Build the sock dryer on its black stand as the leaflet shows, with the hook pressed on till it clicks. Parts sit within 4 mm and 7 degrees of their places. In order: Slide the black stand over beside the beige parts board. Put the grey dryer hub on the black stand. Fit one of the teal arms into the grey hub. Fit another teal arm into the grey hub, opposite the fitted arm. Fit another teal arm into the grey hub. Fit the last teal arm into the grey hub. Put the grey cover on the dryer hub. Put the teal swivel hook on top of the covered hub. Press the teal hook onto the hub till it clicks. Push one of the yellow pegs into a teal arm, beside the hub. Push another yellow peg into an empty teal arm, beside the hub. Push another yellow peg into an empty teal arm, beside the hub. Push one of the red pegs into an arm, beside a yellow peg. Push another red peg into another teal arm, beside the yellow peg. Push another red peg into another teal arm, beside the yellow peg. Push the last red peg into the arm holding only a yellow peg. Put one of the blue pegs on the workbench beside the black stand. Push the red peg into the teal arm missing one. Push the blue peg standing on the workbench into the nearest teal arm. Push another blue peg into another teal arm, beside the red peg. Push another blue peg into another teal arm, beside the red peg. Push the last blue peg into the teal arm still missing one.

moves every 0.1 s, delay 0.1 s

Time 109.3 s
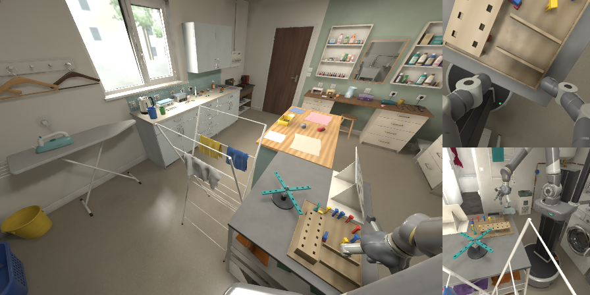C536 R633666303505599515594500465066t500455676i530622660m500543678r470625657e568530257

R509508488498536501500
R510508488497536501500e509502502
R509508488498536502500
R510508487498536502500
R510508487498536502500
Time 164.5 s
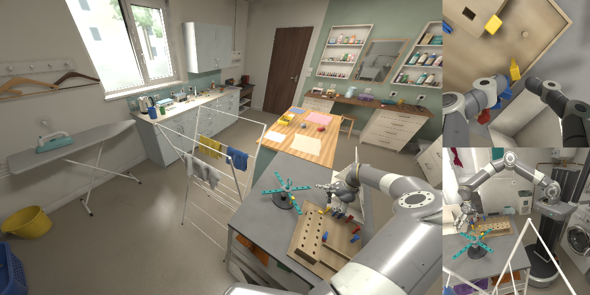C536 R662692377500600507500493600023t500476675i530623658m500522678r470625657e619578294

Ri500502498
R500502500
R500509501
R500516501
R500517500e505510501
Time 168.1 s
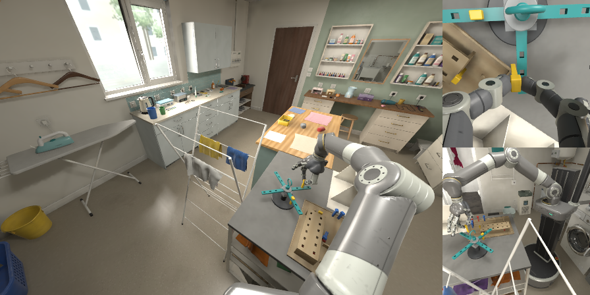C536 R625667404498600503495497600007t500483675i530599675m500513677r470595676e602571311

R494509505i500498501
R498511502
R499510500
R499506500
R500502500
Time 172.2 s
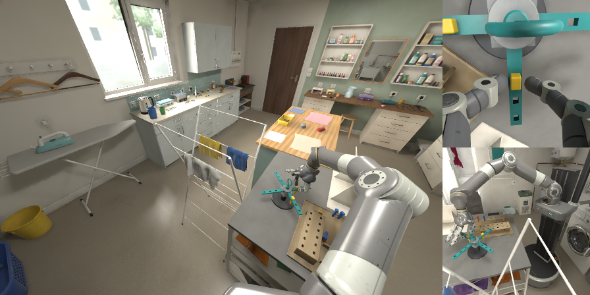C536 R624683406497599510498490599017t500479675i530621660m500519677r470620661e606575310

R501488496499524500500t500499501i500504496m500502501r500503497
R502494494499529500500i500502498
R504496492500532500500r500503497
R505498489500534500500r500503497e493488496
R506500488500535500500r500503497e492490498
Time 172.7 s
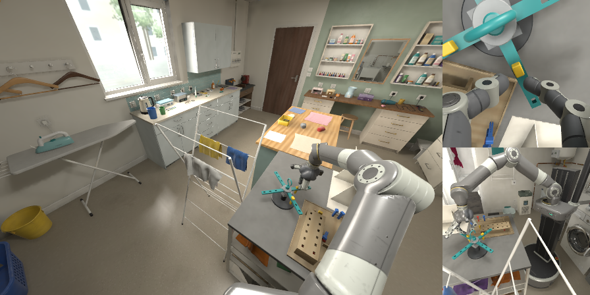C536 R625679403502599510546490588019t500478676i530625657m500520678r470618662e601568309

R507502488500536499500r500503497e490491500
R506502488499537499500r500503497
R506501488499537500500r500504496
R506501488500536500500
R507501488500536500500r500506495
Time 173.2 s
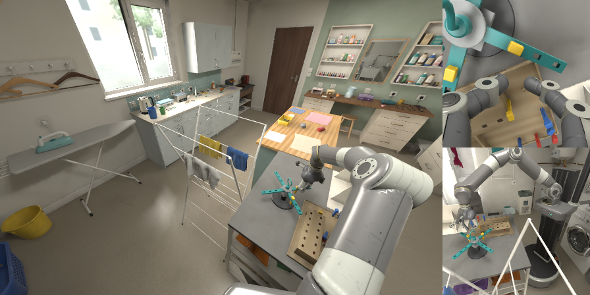C536 R629680396508600506593490537019t500478676i530625657m500520678r470615665e595564310

R507501488499536500500
R507502489499536500500
R507502489500536500500r500505496e495499504
R507501489500536500500r500505496e497500503
R507501488499537500500r500505496e496501505
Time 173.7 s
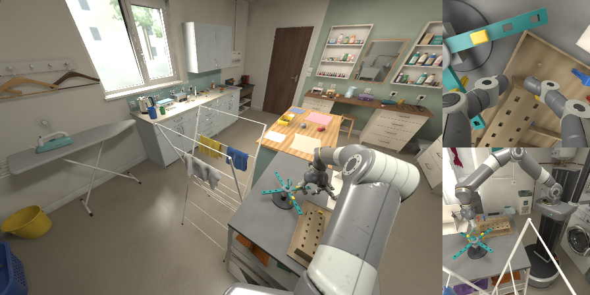C536 R633681389509600499594491467019t500478676i530625657m500520678r470620662e591563312

R507502488499537500500r500504496e496502505
R507502489500536500500e497502504
R508501488500536500500e498502503
R508501488499536500500e499502503
R508502488499536500500
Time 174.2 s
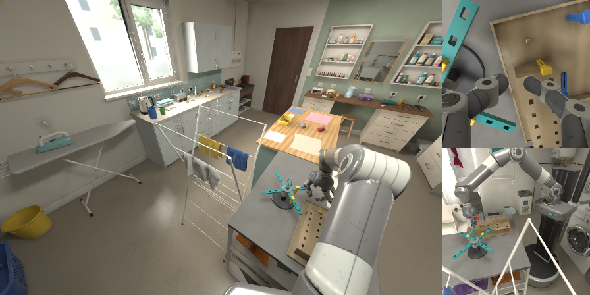C536 R637681382506600493549491413019t500478676i530625657m500520678r470624657e589564314

R508502488500536500500
R507502487500536501500
R508501487500536501500
R508502487500536500500
R508502487500536500500e502500498
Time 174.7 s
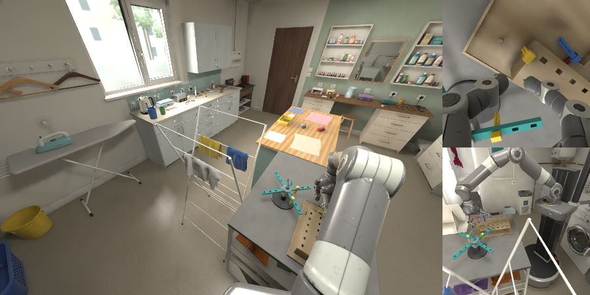C536 R641683375498600491480491402019t500478676i530625657m500520678r470624657e589564315

R507502489500532500500e503500497
R506504490500526500500
R504508493500517500500
R503512495500508500500
R501513497
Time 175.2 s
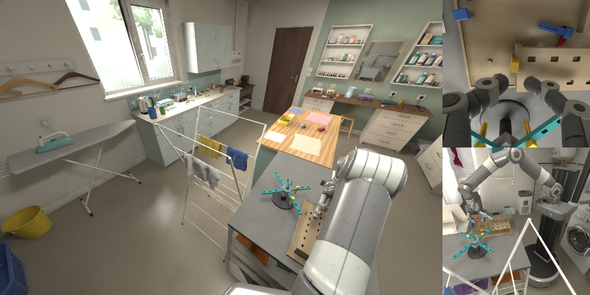C536 R645686370494600493436491423019t500478676i530625657m500520678r470624657e591565315

R500511499
R500506500
hold
hold
R499509500500500501500
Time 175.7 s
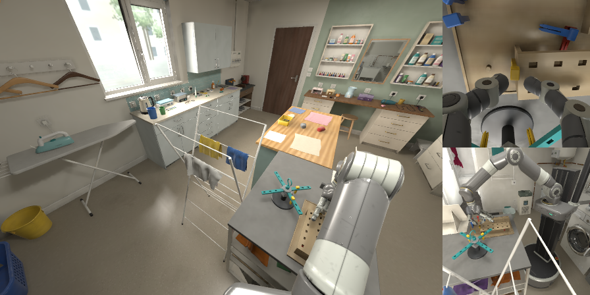C536 R645689370494600493436491424019t500478676i530625657m500520678r470624657e591567315

R499517500499499502500
R500518500
R500513500500500500500
R500507500
R500502500
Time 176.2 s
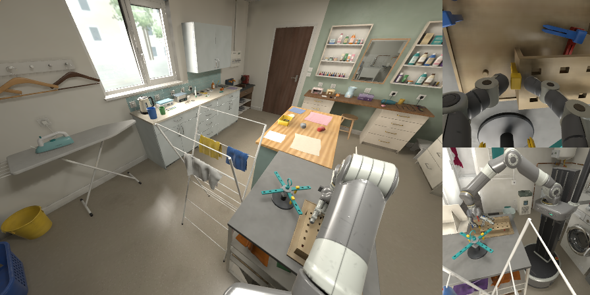C536 R645697370492599492437489424019t500478676i530625657m500520678r470624657e594571318

hold
hold
hold
Rt500506500m500496501
hold
Rt500506500m500495500
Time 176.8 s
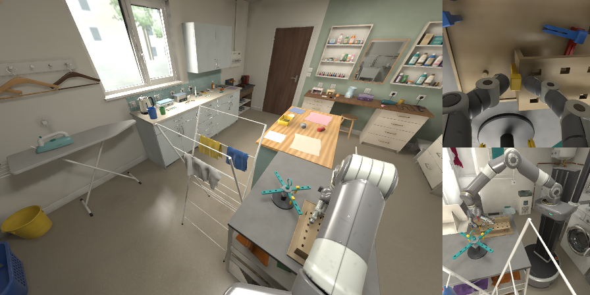C536 R645696370492599492436489424015t500481676i530625657m500519679r470624657e593571318

Rt500506500m500494500
Rt500501500m500493500
Rt500503499m500494498
Rt500515493i500495504m500476489r500495504
Rt500526486i500493506m500461477r500493506
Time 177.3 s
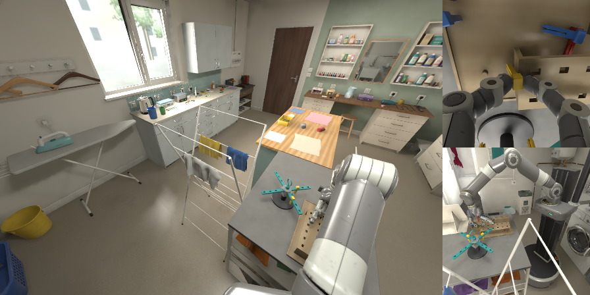C536 R645697370492599492437489424009t500484676i530624658m500517678r470623658e593571318

R500501500t500531482i500493506m500456472r500492506
R500499500i500492506m500457474r500492506
R500494500i500492506r500492506
R500485500i500492505r500492505
R500477500t500529484i500492505r500492505
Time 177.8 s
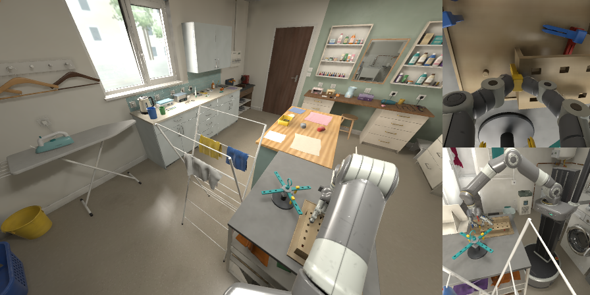C536 R645692370493599492437489423007t500486675i530610668m500516677r470609668e592569317

R500472500i500492505r500492505e496486491
R500474500i500492505r500492505
R500481500i500492505r500492504
R499486501500499500500i500492504r500491504
R498483501500497500500
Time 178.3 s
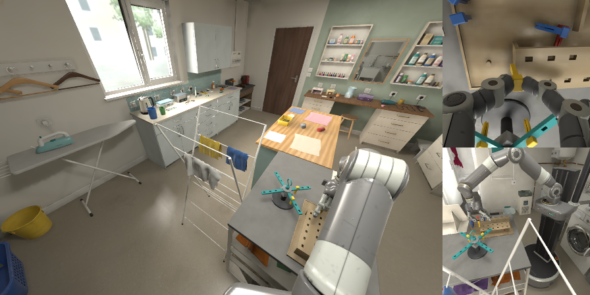C536 R644682370493599492437490423007t500486675i530599675m500516677r470598674e590564313

R492479504500494500500
R480479511500489500500i500497501
R468481518499484499500
R458480524499481499500
R453479526500480499500e478488499
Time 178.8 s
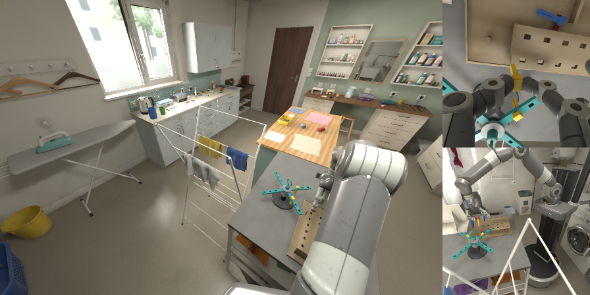C536 R631670377496599491457490410007t500486675i530594676m500516677r470595676e581557313

R452478526501479499500
R452478526500478499500
R451479527500479499500
R452480527500479500500
R455483525500480500500
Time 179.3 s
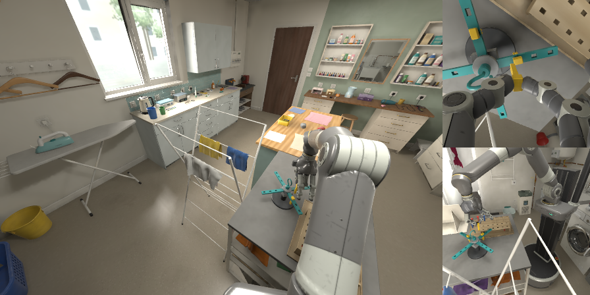C536 R604658392502600491497491400007t500486675i530594676m500516677r470595676e569552313

R459492523501483500500
R466507519501488500500e492504508
R477520513500494500500e498508510
R488529507500498500500
R495530503
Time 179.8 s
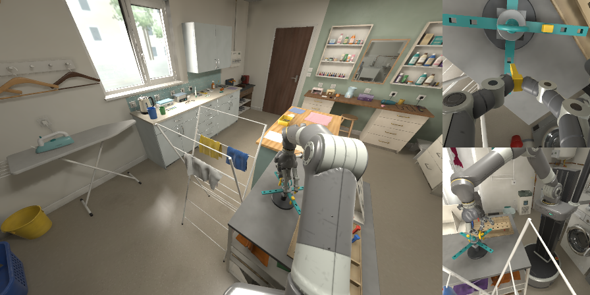C536 R588664401504600492517491402007t500486675i530594676m500516677r470595676e565555318

R498522501
R500512500
R500506499
hold
hold
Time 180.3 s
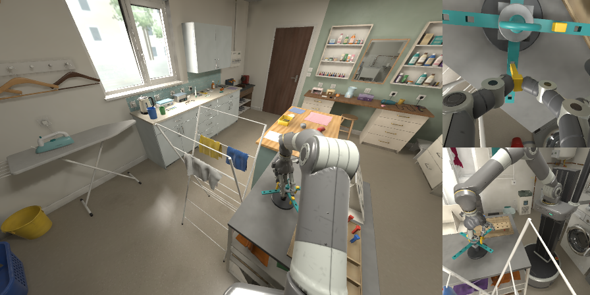C536 R588671401504600492517492402007t500486675i530594676m500516677r470595676e565558320

R499501502497502500500
R498504504494504499500
R498505504496503499500
R500505501
R501505498
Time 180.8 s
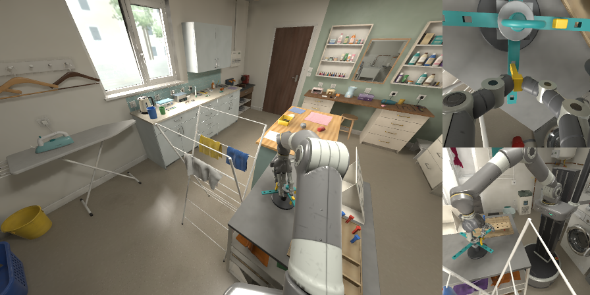C536 R587673402504599487513486402007t500486675i530594676m500516677r470595676e564562324

R501507499
R500506501
hold
hold
hold
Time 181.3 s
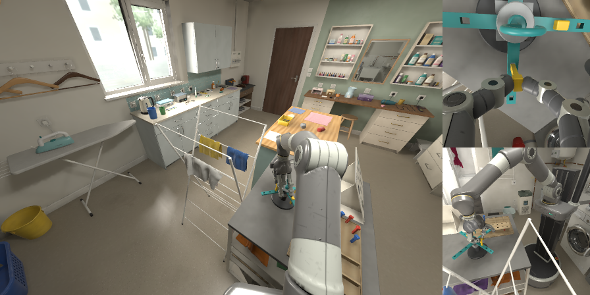C536 R587674402504599487512487402007t500486675i530594676m500516677r470595676e564562325

R500498500
R500494500
R500492500
R500492500
R500495500
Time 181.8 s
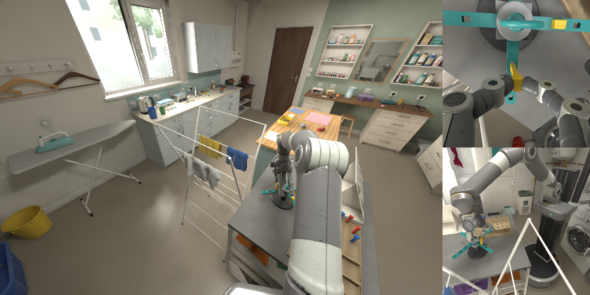C536 R587671402504599487513487402007t500486675i530594676m500516677r470595676e564561324

hold
hold
R500502500
R500504500
R501508500
R501510500
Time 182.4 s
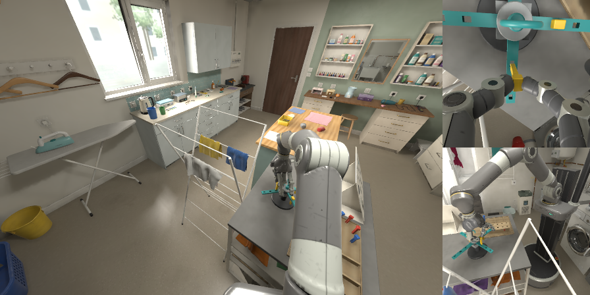C536 R588672402504599487513487402007t500486675i530594676m500516677r470595676e564562324

R500507500
hold
hold
hold
R500498500
R500494500
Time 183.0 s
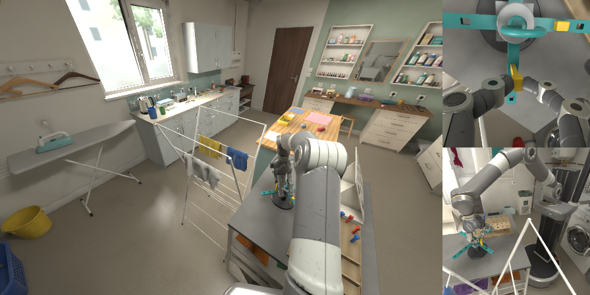C536 R588674402504599487513487402007t500486675i530594676m500516677r470595676e564562325

R500492500
R500492499
hold
hold
hold
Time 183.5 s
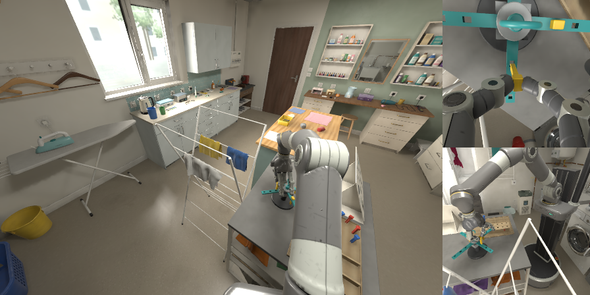C536 R588671402504599487513487402007t500486675i530594676m500516677r470595676e564561324

R500501501499502500500
R500503501499504500500
R500504500
R500504499
R501506499
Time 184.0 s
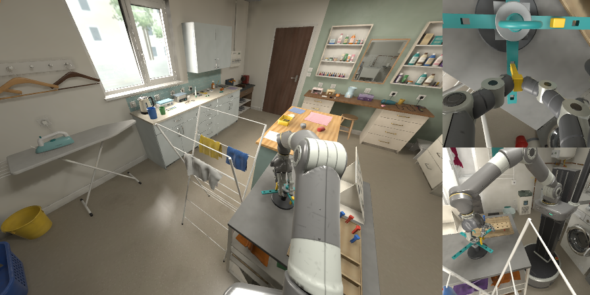C536 R588672402504599486509486401007t500486675i530594676m500516677r470595676e564562325

R501507500
R501505501
R500501500
hold
hold
